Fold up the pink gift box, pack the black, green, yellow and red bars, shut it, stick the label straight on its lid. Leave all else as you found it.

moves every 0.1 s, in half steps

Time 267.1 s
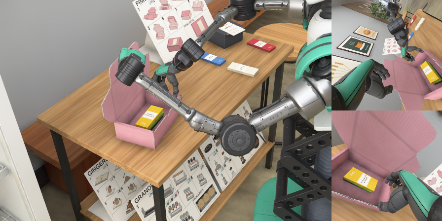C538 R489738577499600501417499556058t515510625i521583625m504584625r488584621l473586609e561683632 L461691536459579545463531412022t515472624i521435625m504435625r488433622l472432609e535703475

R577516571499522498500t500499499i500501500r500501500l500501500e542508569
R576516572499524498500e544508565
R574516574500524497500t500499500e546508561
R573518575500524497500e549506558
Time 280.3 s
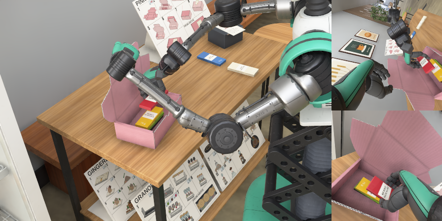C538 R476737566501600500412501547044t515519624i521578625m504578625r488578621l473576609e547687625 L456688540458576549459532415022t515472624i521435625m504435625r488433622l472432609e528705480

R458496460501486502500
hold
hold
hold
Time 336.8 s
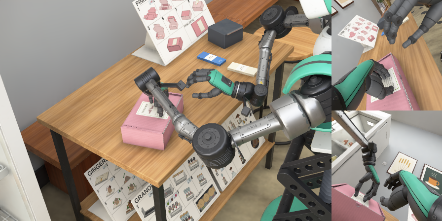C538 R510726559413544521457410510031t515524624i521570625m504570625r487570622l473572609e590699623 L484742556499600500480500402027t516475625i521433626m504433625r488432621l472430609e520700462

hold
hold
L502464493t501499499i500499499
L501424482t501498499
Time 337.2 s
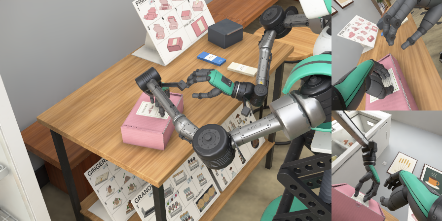C538 R510726559413544521457410510031t515524624i521570625m504570625r487570622l473572609e590699623 L485740555500600500480500402026t517474625i521433625m504433625r488432621l472430609e520700461

L498412458t499499500
R502500499 L497424438i500500501
L496432424
L495438427t499501500
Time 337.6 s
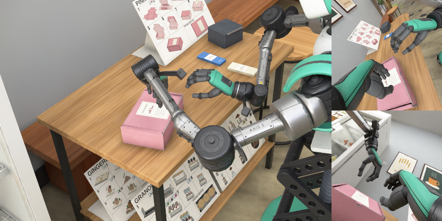C538 R510726559413544521457410510031t515524624i521570625m504570625r487570622l473572609e590699623 L484723544499600501480500402026t516473624i521432626m504433625r488432621l472430609e520694452

L498462453
L499486483
hold
hold
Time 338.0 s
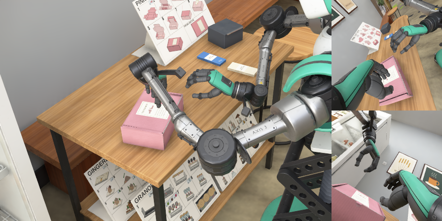C538 R510726559413544521457410510031t515524624i521570625m504570625r487570622l473572609e590699623 L484718538500600500480500402026t515474624i521432626m504433625r488432621l472430609e520692448

hold
hold
R509490505t500497500i500503500m500503500r500503500l500503500 L509490495t500502500i500498500m500497500r500498500l501498500
R520482512 L518482491e503488482
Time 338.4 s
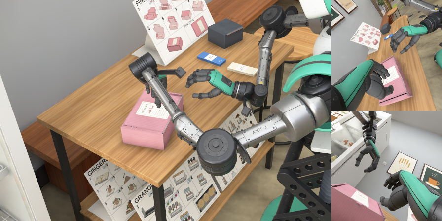C538 R511725559413544521457410510032t515524624i521570625m504571625r487571622l473573609e591699624 L484717537500600500480500402027t515475624i521432626m504432625r488431621l472429609e521692448

R525478516t500495500i500505500m500505500r500505500l500505500 L524478488t500504500i500495500m500495500r500496500l500496500
R527478514t500497500i500503500m500502500r500502500l500503500 L526478487t500502500i500498500m500499500r500498500l500498500
R526478513t500495500i500505500m500505500r500504500l500505500 L526478487t500505500i500495500m500496500r500495500l500495500
R524480514t500497500i500502500m500502500r500502500l500502500 L523478487t500502500i500499500m500499500r500498500l500498500
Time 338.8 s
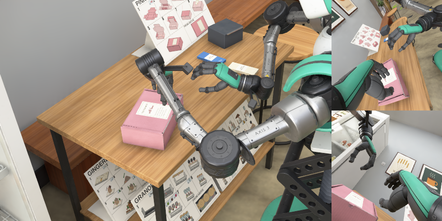C538 R516721562413544521457410510040t515519624i521575625m504574625r487575622l473577609e595696628 L489713535500600500480500402034t515478624i521428626m504428625r488428621l473426609e522690443

R524480514t500495500i500505500m500505500r500505500l500505500 L521478488t500506500i500495500m500494500r500494500l500494500
R524478514t500497500i500502500m500502500r500503500l500502500e517482517 L523480487t500502500i500499500m500498500r500499500l500499500
R524478514t500494500i500505500m500505500r500506500l500504500e517480517 L523480487t500506500i500494500m500494500r500494500l500494500
R523480512l500504500 L521480488
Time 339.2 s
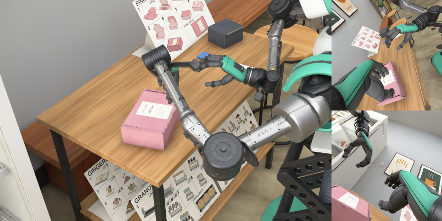C538 R521717565413544521457410510050t515515624i521579625m504579625r487580622l473582609e599693632 L494709532500600500480500402043t515482624i521424626m504424626r488423621l472422610e523688439

R513488507 L514486492
R504496502
hold
hold
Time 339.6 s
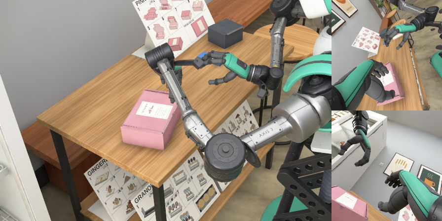C538 R523715567413544521457410510057t515511624i521582625m504582625r487584622l473586609e600692633 L496707531500600500480500402051t515486624i521420626m504420626r488419621l472417610e524688438

hold
hold
R503498500
hold
R502500499
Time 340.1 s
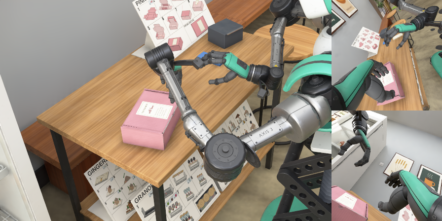C538 R523715567413544521457410510057t515511624i521582625m504582625r487584622l473586609e601692633 L496707531500600500480500402051t515486624i521420626m504420626r488419621l472417610e524688438

hold
hold
hold
hold
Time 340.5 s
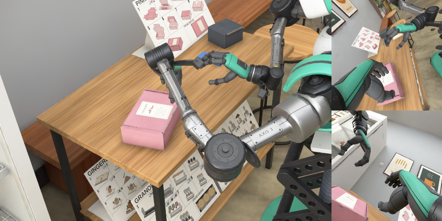C538 R523715567413544521457410510057t515511624i521582625m504582625r487584622l473586609e600692633 L496707531500600500480500402051t515486624i521420626m504420626r488419621l472417610e523688438

hold
hold
hold
hold
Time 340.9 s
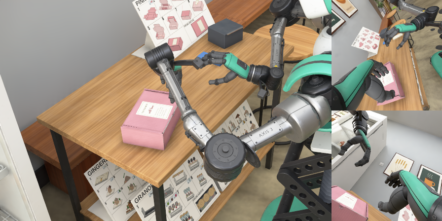C538 R523715567413544521457410510057t515511624i521582625m504582625r487584622l473586609e600692633 L496707531500600500480500402051t515486624i521420626m504420626r488419621l472417610e523688438

done
